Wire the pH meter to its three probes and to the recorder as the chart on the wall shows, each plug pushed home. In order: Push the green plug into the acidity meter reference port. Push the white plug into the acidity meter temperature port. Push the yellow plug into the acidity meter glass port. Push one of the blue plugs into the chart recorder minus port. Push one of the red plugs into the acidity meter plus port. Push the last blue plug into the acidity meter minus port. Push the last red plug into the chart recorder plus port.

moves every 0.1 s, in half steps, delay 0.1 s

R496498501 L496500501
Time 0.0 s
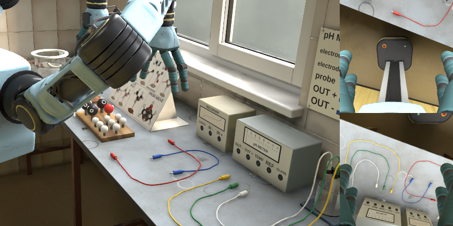C521 R497572485500600500423500563112t519434631i519566631m481566631r481434631e479539414 L450573553500600500578500437112t519566631i519434631m481434631r481566631e376532568

B503502497
B511506489
B523512479
R499500506 B535518469
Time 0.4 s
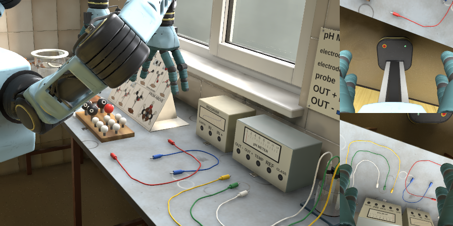C521 R497571485500600501424499565112t519434631i519566631m481566631r481434631e479539415 L452573554500600500576500435112t519566631i519434631m481434631r481566631e377532570

L501502510 B544523460
B550526454
B554528450
B555528449
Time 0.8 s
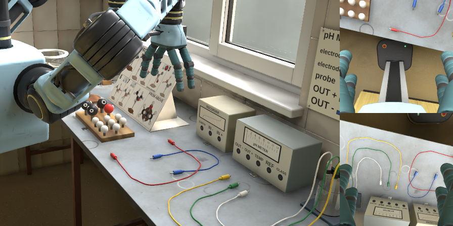C521 R503571493500600500432500574112t519434631i519566631m481566631r481434631e476539424 L466573567500600500568500426112t519566631i519434631m481434631r481566631e392532589

B554527450
B550525454
B543522460
B534518468
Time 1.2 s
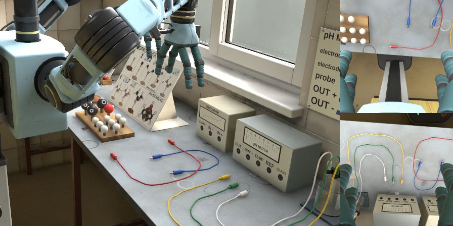C521 R510572500500600500444500583112t519434631i519566631m481566631r481434631e473539435 L485573579500600500556500417112t519566631i519434631m481434631r481566631e415532611

B523513478
B512507489
hold
hold
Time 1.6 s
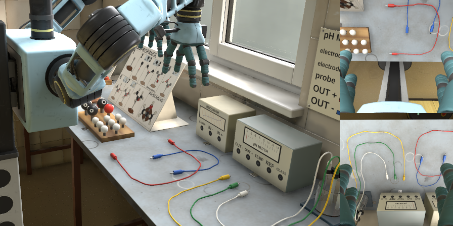C521 R513571502500600500449500586112t519434631i519566631m481566631r481434631e472539440 L492573582500600500552500414112t519566631i519434631m481434631r481566631e427532621

hold
hold
hold
hold
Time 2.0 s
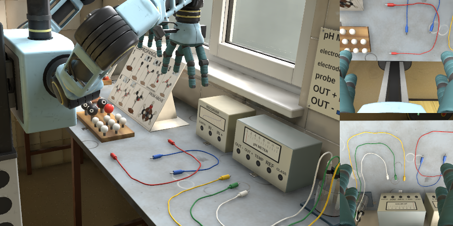C521 R513572501500600500449500586112t519434631i519566631m481566631r481434631e472539441 L492573582500600500552500414112t519566631i519434631m481434631r481566631e427532621

hold
R496498499
hold
hold
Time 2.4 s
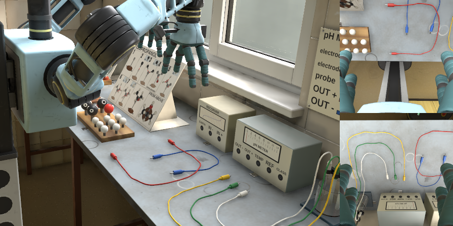C521 R513571502500600500448500586112t519434631i519566631m481566631r481434631e472539441 L492573582500600500552500414112t519566631i519434631m481434631r481566631e427532621

hold
hold
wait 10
R498500500
R503502494502502500500
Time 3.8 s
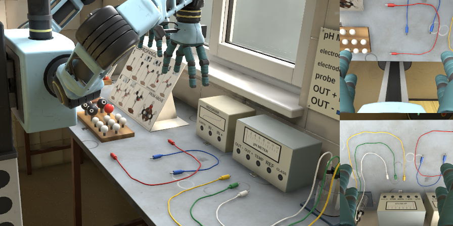C521 R513572502500600500448500586112t519434631i519566631m481566631r481434631e472539441 L492573582500600500552500414112t519566631i519434631m481434631r481566631e427532621

R510506485506506499500
R520512471510512501500e497528478
R529522460514516502500e494540471
R536534453519520504500e496552466
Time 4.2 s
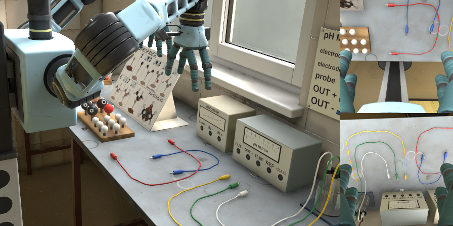C521 R516573499500600504452496588112t519434631i519566631m481566631r481434631e473542439 L492573582500600500552500414112t519566631i519434631m481434631r481566631e427532621

R544548452523520505500e501568462
R547564456523520507500e510580464
R550580465523516509500e520590471
R550594483521512509500e532596482
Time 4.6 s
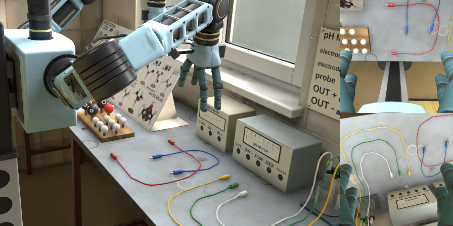C521 R523581491497598518463482591112t519434631i519566631m481566631r481434631e472552433 L492573582500600500552500414112t519566631i519434631m481434631r481566631e427532621

R547604506517504510500e544594494
R544608531511498511500e558590509
R539608555507492509500e567582522
R536602574501486506500
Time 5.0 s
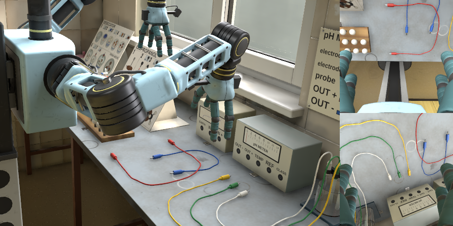C521 R532599492491595528467470589112t519434631i519566631m481566631r481434631e478568431 L492573582500600500552500414112t519566631i519434631m481434631r481566631e427532621

R529592585494480501500e579558548
R525580587487476496500e574534557 Le502496500
R523568584483474490500e568512560 Le502500500
R522554576478474485500e564494560 Le502504498
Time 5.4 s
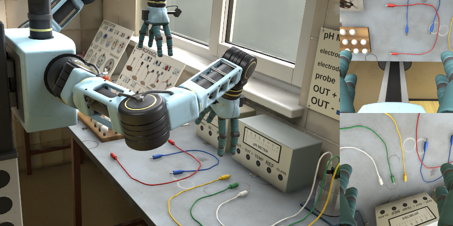C521 R537614505486596524458472586112t519434631i519566631m481566631r481434631e491578438 L492573582500600500552500414112t519566631i519434631m481434631r481566631e427531621

R523540566474476483500e556482559 Le500504498
R521528550475480481500e543472553
R519518536477484481500e534474544
R517512522480488482500e525476535
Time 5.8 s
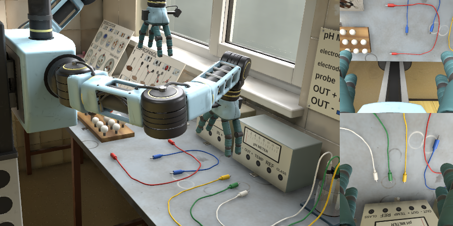C521 R541621516493599509444488582112t519434631i519566631m481566631r481434631e500577448 L492573582500600500552500414112t519566631i519434631m481434631r481566631e427532621

R514506514484490488500e517482526
R509502507491494491500e510486517
hold
hold
